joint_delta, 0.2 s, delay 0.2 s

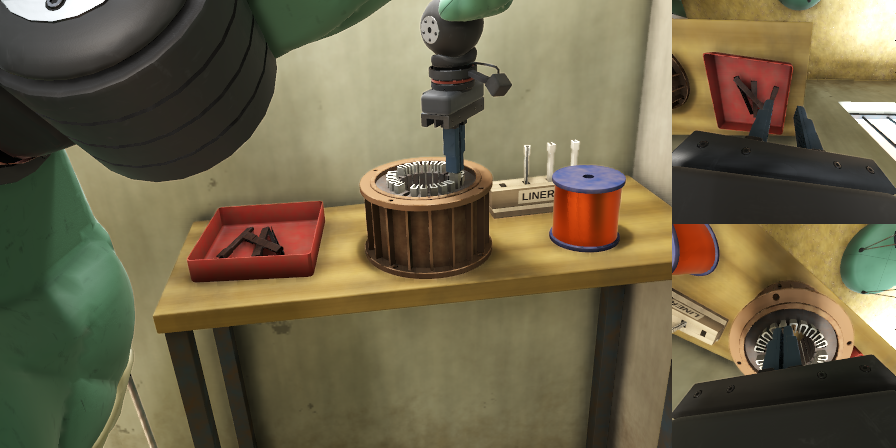R joints -44 130 18 116 105 -50 -18, 671 -418 162, 0 0 -100, -87 49 0, 2. L joints 100 31 -105 120 -88 77 -93, 616 6 208, 0 0 -100, 0 100 0, 30. Torso joints 859. Base. Camera -243 -417 492, 89 19 -42, 17 -98 -10

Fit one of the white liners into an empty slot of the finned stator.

R482503500496489514507504 L500500500500500500500500 B500500500
